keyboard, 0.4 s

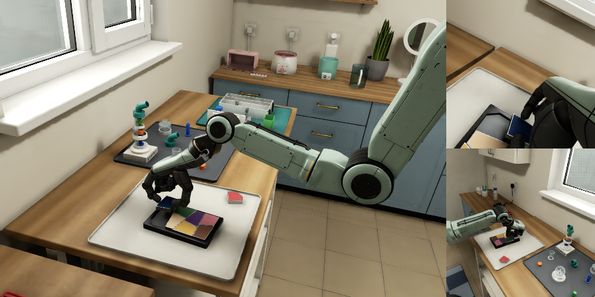R -111 592 795, -6 98 -18, -94 0 33, 18, tips 22 30 129, 23 80 131, 8 55 76, -13 52 68. Camera 1450, 3 46 89, 100 -6 0

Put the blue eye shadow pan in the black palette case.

> a1 f1 s1 q1 x16
